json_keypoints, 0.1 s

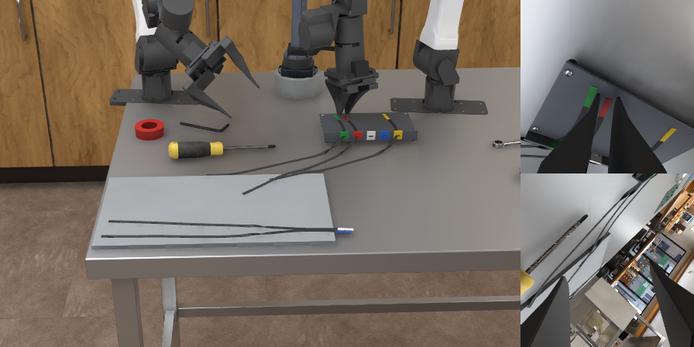R 253 -93 81, 46 75 -47, -42 65 63, 75. L 153 101 21, 15 9 -98, -48 88 1, 15. Camera 1754 105 754, -87 -9 -48, -10 99 -1
{"right": {"points": [197.8, -183.2, 138.0, 272.6, -124.0, 51.1, 232.9, -62.0, 111.1]}, "left": {"points": [134.7, 89.5, 138.8, 144.8, 116.1, 20.9, 161.4, 85.5, 20.6]}}

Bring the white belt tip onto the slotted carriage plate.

{"right": {"points": [197.6, -183.1, 137.9, 272.4, -123.8, 51.0, 232.6, -61.9, 111.0]}, "left": {"points": [134.4, 90.0, 139.2, 143.1, 119.2, 21.4, 162.6, 83.4, 21.0]}}
